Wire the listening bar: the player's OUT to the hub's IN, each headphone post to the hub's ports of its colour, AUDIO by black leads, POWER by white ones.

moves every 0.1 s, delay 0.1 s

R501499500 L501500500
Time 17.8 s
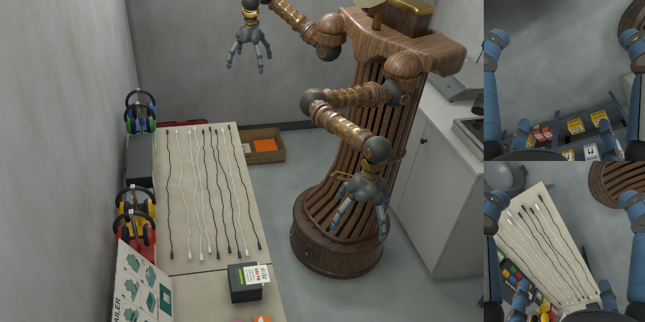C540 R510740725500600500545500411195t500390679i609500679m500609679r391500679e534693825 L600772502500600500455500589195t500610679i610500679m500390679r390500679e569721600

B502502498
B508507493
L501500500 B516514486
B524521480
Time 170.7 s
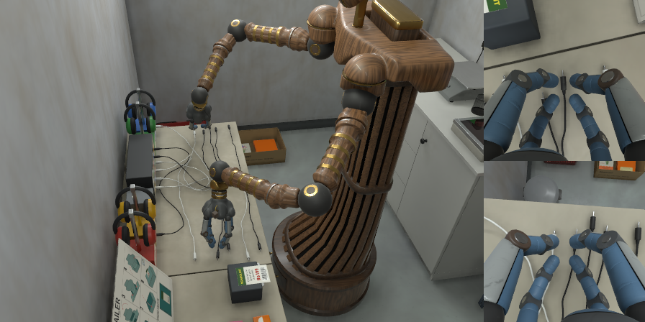C540 R444830724492587549581534453030t500475679i525500679m500525679r475500679e498723770 L477835524497587450426465443031t500525679i525500679m500475678r475500679e560748497

R488528509e496518489 L500519493
R497518503 L502516498
R501508500 L502508500
hold
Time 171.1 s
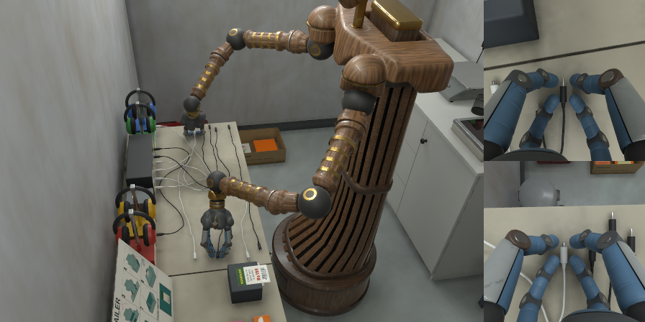C540 R438843728495587550578535448030t500475679i525500679m500525679r475500679e497731767 L477843520499587450428465440031t500525679i525500679m500475678r475500679e560753498

Lm500499501
Lr498499501
Rt500501500r499501501 Lt500499500i499500500m500498501r499499501
R500501501t500506500i495500500m500497501r504501501 L500501501t500495500i494500500m500503501r504499501
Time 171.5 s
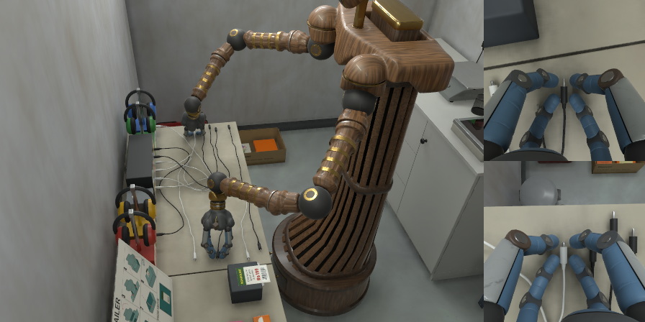C540 R438844728494587549578535448029t500475679i525500679m500524678r476500678e497731767 L477844520499587450428465440029t500525679i525500679m500476678r476501678e560753498

R499502501m500496501 L500503500
R500503501t500506500i495500500r504500501 L501504500t500494500i494500500m499504501r504499501
R500504500t500505500i495500500m499496501r504500501 L501504501t500494500i494500500m499503501r504499501
R501504500t500501499i499500499m498500500r499501500 L501504501t500498499i497500498m498500500r501499500
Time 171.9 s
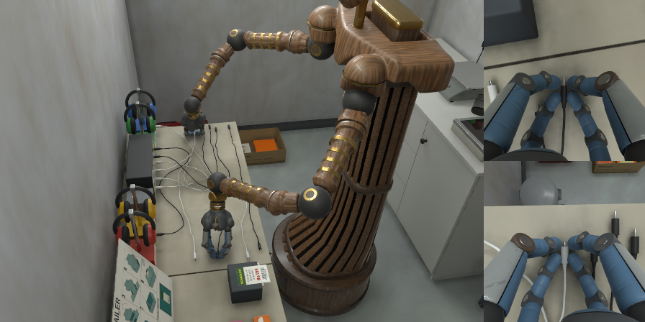C540 R438844728494587549578535448018t500481679i521500679m502519678r481499678e497732766 L477844520499587451428465440019t500520679i520500679m502481678r482501678e560753499

R501504500t500502498i496500498m498498499r501502499 L501504500t500499498i496500497m498501499r501498499
L501503500m497500499
hold
R501498501m496500500r500503500 L501498500
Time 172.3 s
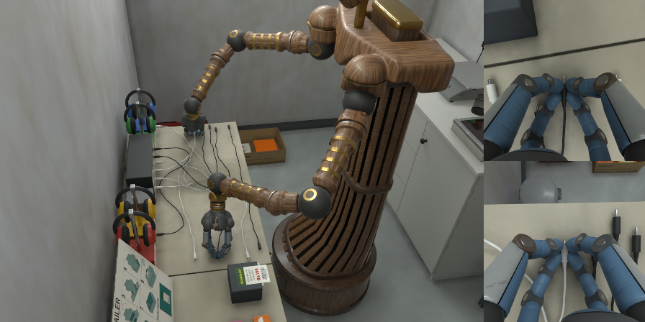C540 R438845728494587549578535448013t500484678i518500678m504516677r484497677e497733766 L477845520499587451428465440014t500517678i516500677m503484677r485503677e560754499

R501493501 L501493500
R502487499500505500500 L500487502499505500500r500497500
R504482497500512500500 L499482504499512501500
R508483493500516500500 L495484506500517500500
